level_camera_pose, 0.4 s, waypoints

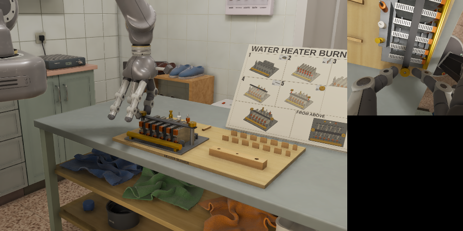R -96 298 1061, 0 100 0, -45 0 -89, 31, tips 0 -28 175, 30 125 157, 0 26 178, -30 123 159. Base. Camera 389, 0 28 96, 100 -1 0
R476574515500600500455500411031t500500500i500500500m500500500r500500500 B500500500

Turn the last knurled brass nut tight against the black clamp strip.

R476575515500600500455500411019t500507500i500501499m500493500r500502499
